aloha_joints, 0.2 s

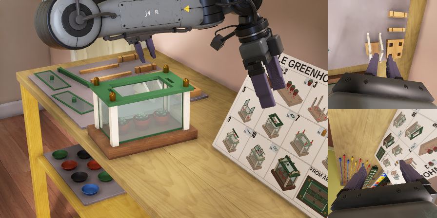R joints -13 20 -15 113 22 -81 34, 406 -303 261, 32 -21 -92, 56 83 0, 94. L joints -37 22 -15 112 15 -58 -67, 240 297 151, 28 16 -95, 94 15 30, 26. Torso joints 727. Base. Camera -17 -1251 688, 18 89 -42, 98 -20 0
[-0.653, 0.390, -0.263, 1.949, 0.259, -1.015, -1.170, 0.28, -0.235, 0.351, -0.268, 1.978, 0.388, -1.410, 0.592, 1.00, 0.727, 0.000, 0.000, 0.000]

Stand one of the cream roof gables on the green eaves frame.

[-0.577, 0.165, 0.058, 1.860, -0.174, -1.146, -1.087, 0.28, -0.233, 0.351, -0.268, 1.978, 0.388, -1.412, 0.592, 1.00, 0.726, 0.000, 0.000, 0.000]
